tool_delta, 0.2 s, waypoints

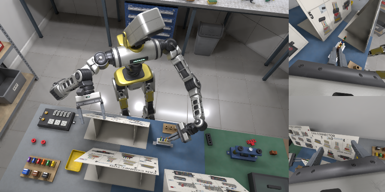R -216 809 394, 22 57 -79, -96 0 -26, 89. L 189 1113 415, -76 62 -18, -24 0 97, 6. Base. Camera 1229, 2 84 55, 100 -3 0

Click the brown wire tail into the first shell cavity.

R500500500 L491500507500500500494 B500500500
